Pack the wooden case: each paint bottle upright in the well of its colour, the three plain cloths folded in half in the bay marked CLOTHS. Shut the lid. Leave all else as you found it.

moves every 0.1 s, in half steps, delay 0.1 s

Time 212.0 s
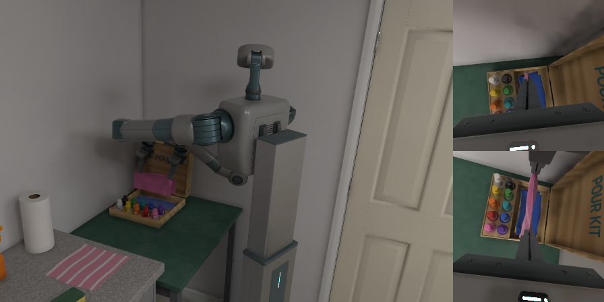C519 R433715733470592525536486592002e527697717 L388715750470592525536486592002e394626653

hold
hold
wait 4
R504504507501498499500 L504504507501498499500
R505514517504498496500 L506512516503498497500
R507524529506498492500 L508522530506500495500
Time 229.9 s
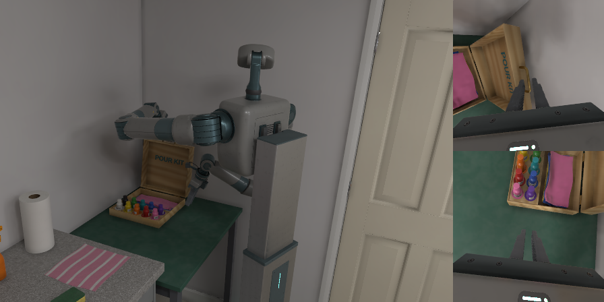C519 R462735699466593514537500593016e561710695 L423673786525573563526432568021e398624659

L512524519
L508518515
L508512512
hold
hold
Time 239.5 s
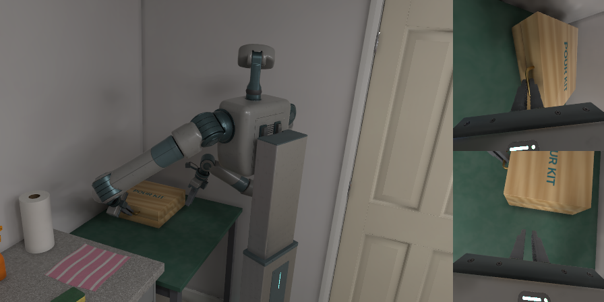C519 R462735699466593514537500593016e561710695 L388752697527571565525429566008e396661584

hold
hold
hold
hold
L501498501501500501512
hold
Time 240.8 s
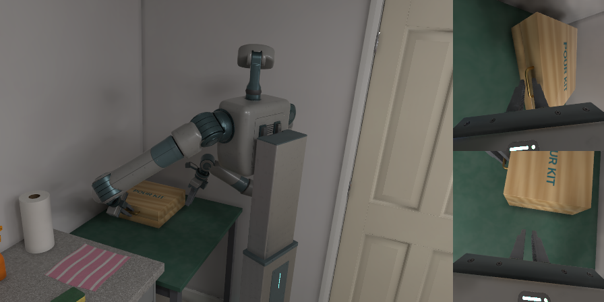C519 R462735699466593514537500593016e561710695 L388751697526570566525429566020e396661584

L493468471
L489460467
L487458464
L492466473
hold
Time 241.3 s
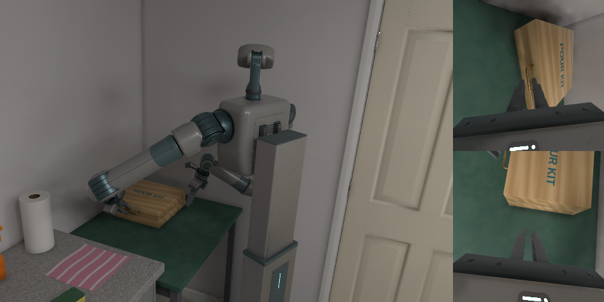C519 R462735699466593514537500593016e561710695 L386745690526571566525429566020e394657577

hold
hold
hold
hold
hold
R503498500500500500540 L506480492489500502540
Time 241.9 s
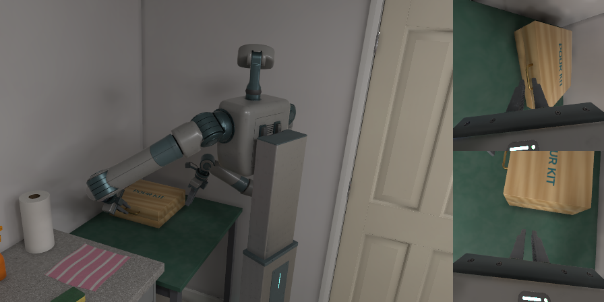C519 R462735699466593514537500593016e561710695 L385744689526570566525429566020e394655575

R503498500500500500540 L509462486478500506540
R503498500500500500540 L511446482470500511540
R503498500500500500540 L514442480468500512540
R503498500500500500540 L514440477468500515540
R503498500500500500531 L514440477469500514538
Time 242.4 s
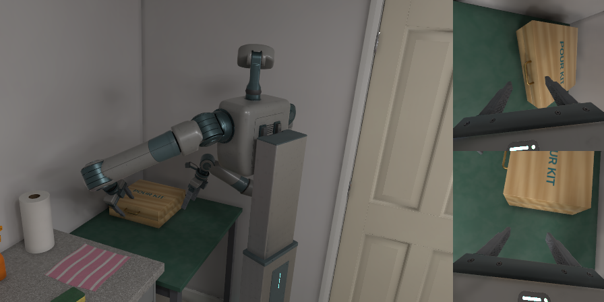C519 R462735699466593514537500593109e561710695 L387736687523581554529441576101e389645575

L513440475469500514500
L513440475468500512500
L513442478469500514500
L512446481471500512500e481458527
L512454484477502510500
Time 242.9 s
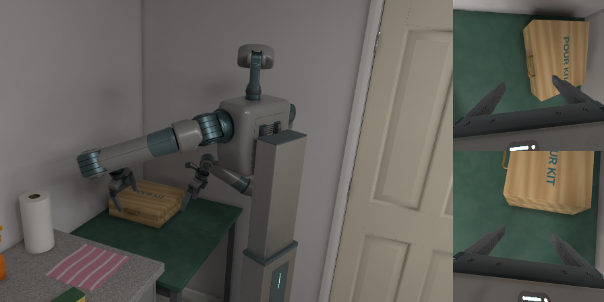C519 R462735699466593514537500593128e561710695 L389725682515592536533461586128e385635577

L509460486480502507500
L508470488484500506500
L506476492488500505500
L505484493
hold
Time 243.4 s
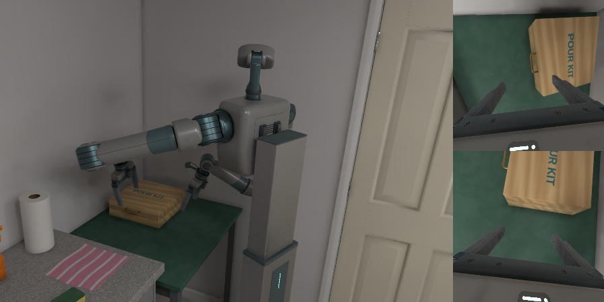C519 R462735699466593514537500593128e561710695 L390719679510596525535473590128e383630581

hold
hold
hold
hold
hold
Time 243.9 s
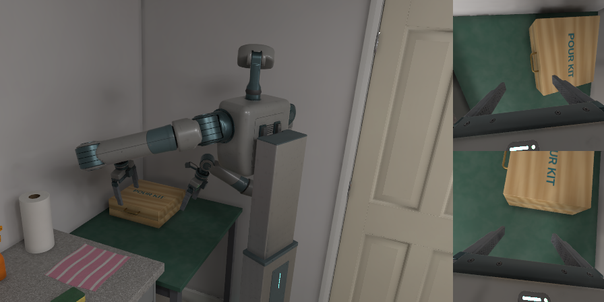C519 R462735699466593514537500593128e561710695 L390718679510597524535474590128e382629581

L504498502
hold
hold
L504498502
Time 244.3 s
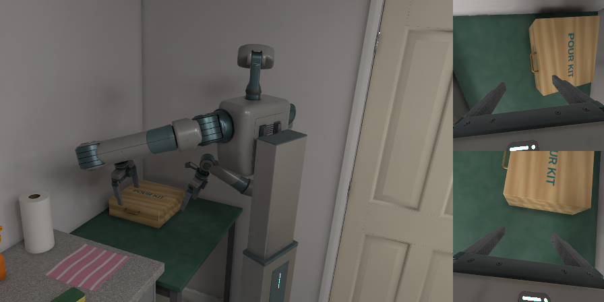C519 R462735699466593514537500593128e561710695 L390718679510597524535474590128e382629582

done
